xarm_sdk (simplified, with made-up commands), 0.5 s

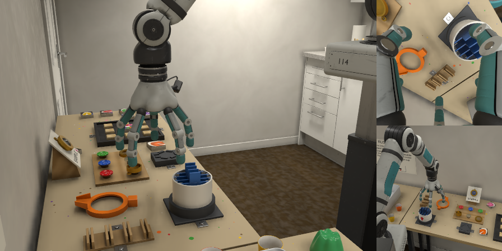R 598 -187 150, 0 0 -100, 42 91 0, 144, tips 0 -78 147, 78 -25 147, 48 66 147, -48 66 147, -78 -26 147. Base. Camera 919 472 437, -50 -81 -31, -85 53 -1
arm.set_servo_cartesian([597.8, -187.1, 149.8, 179.8, -0.1, 155.1])
arm.set_gripper_position(776)
arm.move_thumb(0.0, -77.5, 146.8)
arm.move_index(78.1, -25.5, 147.4)
arm.move_middle(47.9, 66.2, 147.2)
arm.move_ring(-47.8, 65.8, 147.3)
arm.move_little(-77.9, -25.5, 147.1)
base.move(0.0, 0.0, 0.0)

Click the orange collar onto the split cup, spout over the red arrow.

arm.set_servo_cartesian([671.2, -233.2, 126.8, 179.9, 0.0, 145.2])
arm.set_gripper_position(684)
arm.move_thumb(0.0, -74.6, 146.2)
arm.move_index(66.9, -21.7, 146.7)
arm.move_middle(41.0, 57.4, 146.5)
arm.move_ring(-40.9, 57.3, 146.7)
arm.move_little(-67.2, -22.0, 146.5)
base.move(-0.1, 0.2, 0.0)
